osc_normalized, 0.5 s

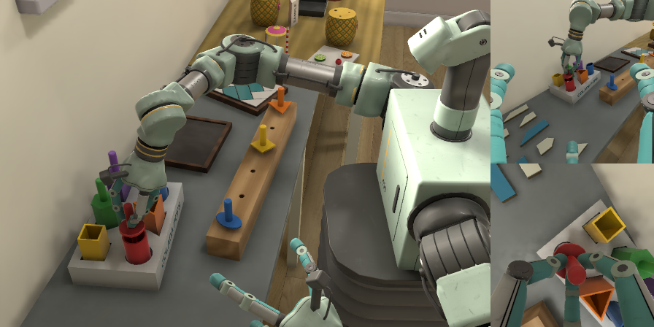R 608 -3 172, 33 19 -92, 32 -94 -8, 14, tips 0 -15 147, 14 8 146, -12 7 147. L 344 262 301, 63 -77 -14, -69 -63 35, 142, tips 0 82 147, 71 -41 147, -71 -41 147. Base. Camera 332 760 943, 4 -77 -64, -100 -4 -2

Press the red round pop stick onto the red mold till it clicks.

[-0.003, -0.006, -0.198, 0.000, 0.000, 0.000, 1.00, 0.000, 0.000, 0.000, 0.000, 0.000, 0.000, 0.000, 0.000, 0.000, -0.003, 0.000, 0.001, 0.000, 0.000, 0.000, -1.00, 0.000, 0.000, 0.000, 0.000, 0.000, 0.000, 0.000, 0.000, 0.000, 0.000, 0.000, 0.000]
